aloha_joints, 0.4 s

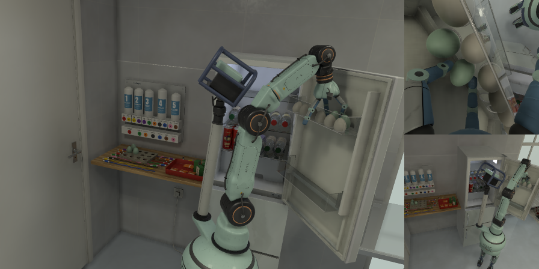R joints 7 -6 52 -1 111 -125, 336 -45 656, 32 -7 -94, -42 88 -21, 96, tips 0 -46 146, 97 56 127, -7 7 147. Torso joints 317. Base. Camera -571 -948 925, 36 88 -31, 93 -35 7
[0.128, -0.109, 0.901, -0.022, 1.938, -2.180, 0.68, 0.000, -0.046, 0.146, 0.097, 0.056, 0.127, -0.007, 0.007, 0.147, 0.317, 0.000, 0.000, 0.000]

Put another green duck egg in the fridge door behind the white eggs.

[0.128, -0.110, 0.901, -0.022, 1.938, -2.180, 0.77, 0.000, -0.062, 0.147, 0.098, 0.056, 0.126, -0.012, 0.009, 0.147, 0.317, 0.000, 0.000, 0.000]
